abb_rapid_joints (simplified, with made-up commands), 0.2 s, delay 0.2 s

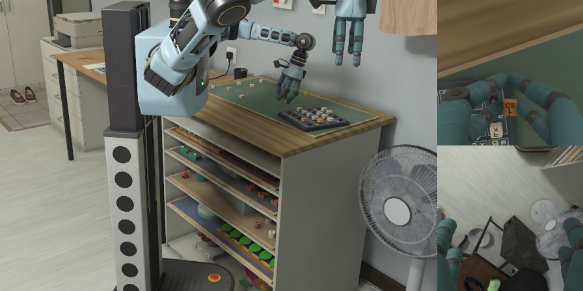R joints 146 31 -128 69 -47 104 118, 493 -240 397, 0 0 -100, 0 100 0, 112, tips 19 -66 131, 19 66 131, -19 66 131, -19 -66 131. L joints 88 87 -95 101 -79 98 131, 348 428 81, -31 -14 -94, -44 90 1, 0, tips 19 5 131, 19 -8 131, -19 -15 131, -19 15 131. Torso joints 643. Base. Camera 377 -1387 636, -14 91 -39, 99 15 1
T_ROB_R: MoveAbsJ [145.5,30.8,-127.6,68.8,-46.8,104.3,117.6], v10, fine, tool0;
T_ROB_R: g_MoveTo 111.7;
T_ROB_R: Set_thumb [18.6,-65.8,131.2];
T_ROB_R: Set_index [18.6,65.7,131.2];
T_ROB_R: Set_middle [-18.6,65.7,131.2];
T_ROB_R: Set_ring [-18.6,-65.7,131.2];
T_ROB_L: MoveAbsJ [87.8,86.5,-94.9,101.1,-78.8,98.4,130.9], v10, fine, tool0;
T_ROB_L: g_MoveTo 0.0;
T_ROB_L: Set_thumb [18.6,4.8,130.7];
T_ROB_L: Set_index [18.6,-8.4,130.8];
T_ROB_L: Set_middle [-18.6,-15.1,130.8];
T_ROB_L: Set_ring [-18.6,15.1,130.8];
Set_torso [642.6];
Set_base [0.0,0.0,0.0];

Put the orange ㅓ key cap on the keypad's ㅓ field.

T_ROB_R: MoveAbsJ [145.6,30.9,-127.5,68.9,-46.8,104.3,117.6], v10, fine, tool0;
T_ROB_L: MoveAbsJ [85.8,83.5,-95.5,100.3,-77.3,93.5,138.6], v60, fine, tool0;
T_ROB_L: g_MoveTo 0.4;
T_ROB_L: Set_thumb [18.6,2.1,129.7];
T_ROB_L: Set_index [18.6,-5.1,129.6];
T_ROB_L: Set_middle [-18.6,-9.8,128.9];
T_ROB_L: Set_ring [-18.6,9.8,128.9];
